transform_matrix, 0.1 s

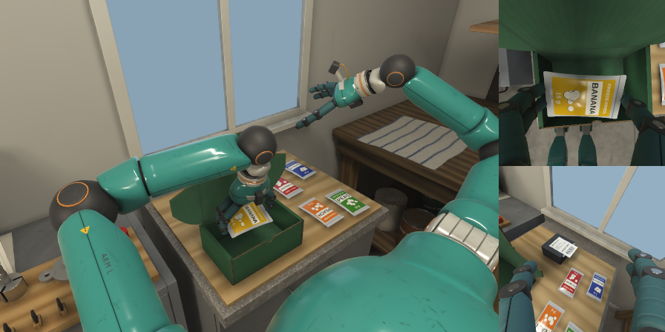R 524 -335 1187, 79 33 -52, 52 -82 26, 126, tips 0 -75 146, 12 74 147, -12 74 147. L 422 -55 1013, 30 -4 -95, -8 -100 2, 107, tips 0 65 145, 12 -59 147, -12 -59 146. Base. Camera -66 238 1504, 72 -46 -53, -55 -83 -3
right matrix: 0.338 0.517 0.787 0.524 0.474 -0.815 0.332 -0.335 0.813 0.261 -0.521 1.187; gripper: 0.126; thumb: 0.000 -0.075 0.146; index: 0.012 0.074 0.147; middle: -0.012 0.074 0.147
left matrix: 0.951 -0.078 0.300 0.422 -0.067 -0.997 -0.044 -0.055 0.302 0.022 -0.953 1.013; gripper: 0.107; thumb: 0.000 0.065 0.145; index: 0.012 -0.059 0.147; middle: -0.012 -0.059 0.146
base: 0.000 0.000 0.000

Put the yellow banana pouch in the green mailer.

right matrix: 0.337 0.517 0.787 0.524 0.474 -0.815 0.333 -0.334 0.814 0.261 -0.519 1.188
left matrix: 0.954 -0.012 0.299 0.429 -0.006 -1.000 -0.020 -0.081 0.299 0.017 -0.954 0.965; gripper: 0.092; thumb: 0.000 0.061 0.146; index: 0.012 -0.056 0.147; middle: -0.012 -0.056 0.147
